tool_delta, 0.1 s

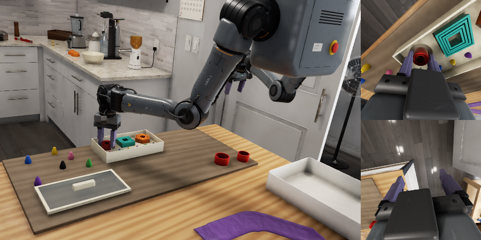R 349 424 1754, -9 98 19, 79 -5 61, 94. L -239 558 1184, 0 100 0, 99 0 -14, 40. Base. Camera 608, 4 34 94, 99 -11 0

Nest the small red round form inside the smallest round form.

R500500500 L500500503500500500495 B500500500
